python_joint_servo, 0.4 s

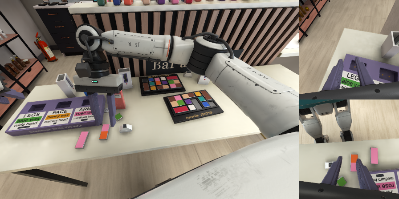R joints 89 9 -83 77 -68 95 -85, 392 45 78, -38 17 -91, 42 91 0, 41. L joints 103 64 -100 107 -116 69 60, 591 353 117, 60 12 -79, 20 -98 0, 35. Torso joints 260. Base. Camera 144 -27 427, 62 -24 -74, -35 -94 0
right.servo_j([1.551, 0.153, -1.448, 1.347, -1.192, 1.656, -1.478])
right.gripper.move(0.041)
left.servo_j([1.803, 1.109, -1.741, 1.866, -2.026, 1.211, 1.050])
left.gripper.move(0.035)
torso.move(0.260)
base.move(0.000, 0.000, 0.000)

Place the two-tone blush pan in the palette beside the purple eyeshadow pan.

right.servo_j([1.523, 0.038, -1.476, 1.237, -1.233, 1.660, -1.607])
left.servo_j([1.803, 1.110, -1.742, 1.866, -2.026, 1.210, 1.049])
